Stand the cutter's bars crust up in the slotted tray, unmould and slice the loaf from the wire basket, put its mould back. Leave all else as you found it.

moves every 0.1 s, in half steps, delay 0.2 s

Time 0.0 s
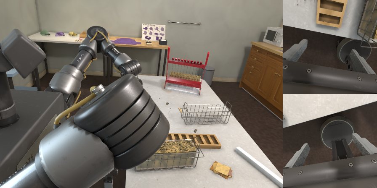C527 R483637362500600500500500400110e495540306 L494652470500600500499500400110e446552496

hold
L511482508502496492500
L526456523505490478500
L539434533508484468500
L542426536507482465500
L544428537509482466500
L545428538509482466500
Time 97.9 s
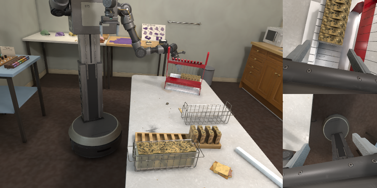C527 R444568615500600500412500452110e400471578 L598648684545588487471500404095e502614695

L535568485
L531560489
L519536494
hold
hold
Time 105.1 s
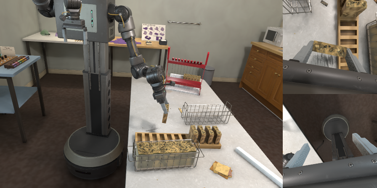C527 R406568537500600500401500516110e349471534 L551649495544590495488500401077e507613569

L574518422497480496500
L576530430497482496500
L571538445499486497500
L560544464498492499500
L543540480
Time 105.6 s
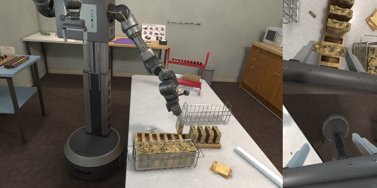C527 R406568537500600500401500516110e349471534 L569656479547588503504501400077e525595550

L521524491498500499500
hold
hold
L496498500
hold
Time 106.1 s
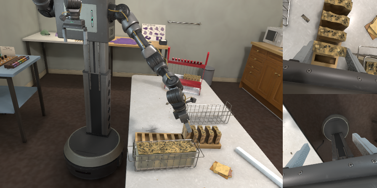C527 R406568537500600500401500516110e349471534 L575661477547588503506500400077e526590544

hold
L498500499
L498504499
L498508499
L498510499
L498510499
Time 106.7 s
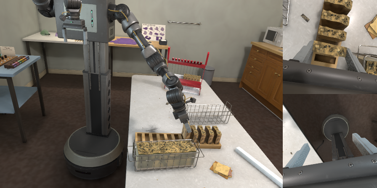C527 R406568537500600500401500516110e349471534 L575662477547588503505500400077e525590544

L500510500
L500510500
L500510500
L499512502
L499510502
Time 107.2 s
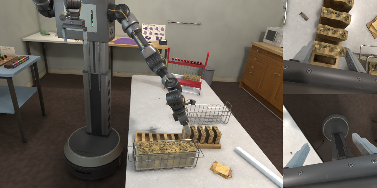C527 R406568537500600500401500516110e349471534 L575665476547588503505500400077e525590543

L500510500
L498508499
L498506499
hold
hold
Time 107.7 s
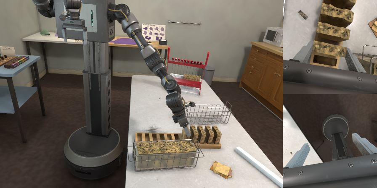C527 R406568537500600500401500516110e349471534 L574668476547588503505500400077e524590541

L499500502500498500518
hold
L500500500500500500500
hold
hold
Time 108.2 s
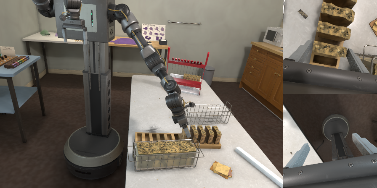C527 R406568537500600500401500516110e349471534 L574668476547588503506500400095e523590541

hold
L497464501e517498516
L495428502
L486406506500502500500
L468410517500506500500
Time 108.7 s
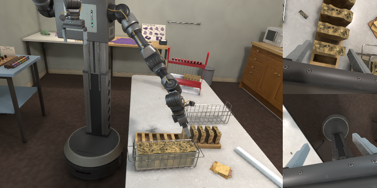C527 R406568537500600500401500516110e349471534 L574662476547588503506500400095e526590544

L447438540501514498500
L431470561502520496500
L422494574500524496500
L423502576500526496500
L422506578500526496500
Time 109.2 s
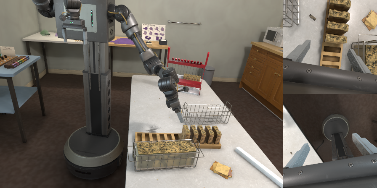C527 R406568537500600500401500516110e349471534 L559649488549587494490499401095e520604561

L419506579502526496500
L421504580501524498500
L421504580502524501500
L424500582504522502500e402538572
L422496585504520505500
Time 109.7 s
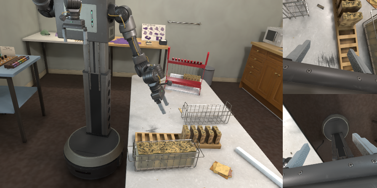C527 R406568537500600500401500516110e349471534 L541649506548586484470499404095e504616584

L426492587505518507500
L432490584504516509500
L455494558503510506500
L480498525
hold
